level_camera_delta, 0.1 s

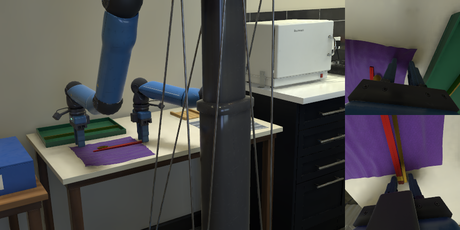R -145 550 1680, 1 100 -2, -46 3 89, 32. L -406 546 1631, 0 100 0, -46 0 89, 32. Base. Camera 568, -1 26 97, 100 4 0

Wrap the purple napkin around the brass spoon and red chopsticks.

R489485502502500500500 L500500500 B500500500
